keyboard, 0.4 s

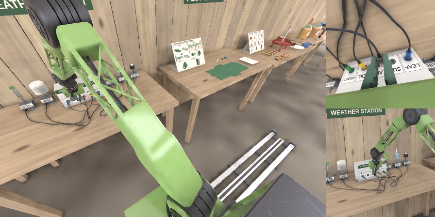R -601 596 738, -18 94 29, -85 0 -53, 14. Base. Camera 670, 0 68 73, 100 0 0

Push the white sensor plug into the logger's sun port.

> a26 f29 s4 x14
